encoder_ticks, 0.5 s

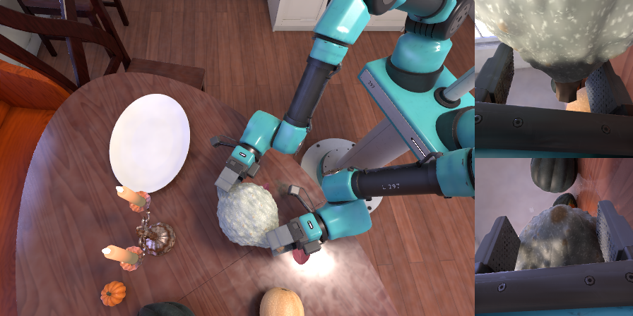R joints -15 63 91 -21 -44 -97, 821 44 125, 80 57 -19, -17 -10 -98, 81. L joints -3 51 108 5 -59 58, 765 216 136, 98 -4 -17, -16 18 -97, 76. Camera 895 219 744, -20 -36 -91, -93 37 5
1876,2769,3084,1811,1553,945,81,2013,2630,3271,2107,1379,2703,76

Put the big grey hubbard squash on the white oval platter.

1952,2740,3050,1708,1587,996,75,1922,2689,3129,2145,1468,2675,70
